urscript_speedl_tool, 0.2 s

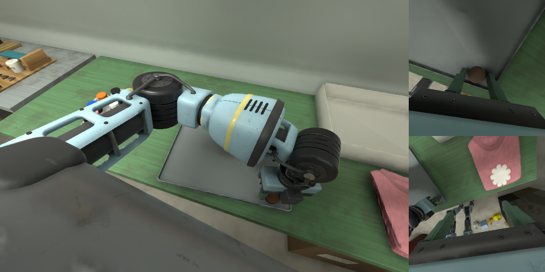R 395 231 54, 0 100 0, 91 0 -42, 110. L 184 445 147, 0 100 0, 100 0 -6, 47. Base. Head 25 52. Camera 1314, 0 78 62, 100 0 0

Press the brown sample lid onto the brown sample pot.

speedl(in_tool([0.000, 0.000, 0.000, 0.00, 0.00, 0.00]), a=5) # right
rq_move(0) # right
speedl(in_tool([0.000, 0.000, 0.000, 0.00, 0.00, 0.00]), a=5) # left
rq_move(146) # left
set_base([0.000, 0.000, 0.00])
set_head([0.00, 0.00])
